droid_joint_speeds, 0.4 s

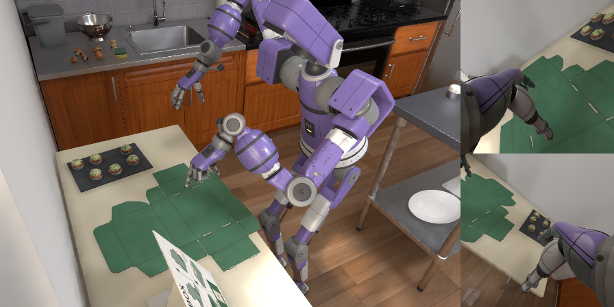R joints 25 144 -35 137 33 -6 98, 362 -365 1049, 0 0 -100, 100 0 0, 96, tips 15 -12 123, 20 106 124, 4 96 125, -13 101 122. L joints 66 8 -45 110 11 -108 49, 504 -5 978, 0 0 -100, -100 0 0, 72, tips 15 12 123, 15 -106 124, 6 -44 74, -10 -40 67. Torso joints 458. Base. Camera 947 782 1772, -46 -65 -60, -84 54 5

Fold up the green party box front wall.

[0.00, 0.00, 0.00, 0.00, 0.00, 0.00, 0.00, 0.26, 0.000, 0.000, 0.000, -0.007, 0.000, -0.001, 0.005, -0.078, -0.105, 0.007, -0.110, -0.129, 0.00, 0.00, 0.00, 0.00, 0.00, 0.00, 0.00, 0.26, 0.000, 0.000, 0.000, 0.000, 0.000, 0.000, 0.000, 0.000, 0.000, 0.000, 0.000, 0.000, 0.000, 0.000, 0.000, 0.000]
